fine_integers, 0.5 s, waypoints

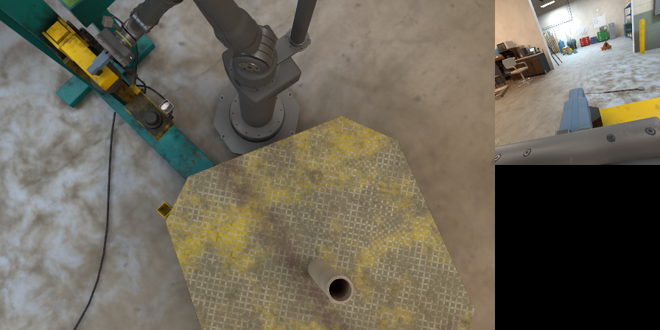R 466 -209 1045, 98 22 0, 22 -98 -1, 0. Camera 294 398 2232, -5 -9 -99, -83 56 -1
46645,-20923,104454,-20988,-2297,-21023,0

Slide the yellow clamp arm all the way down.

47047,-22253,104388,-21077,-2167,-21102,17
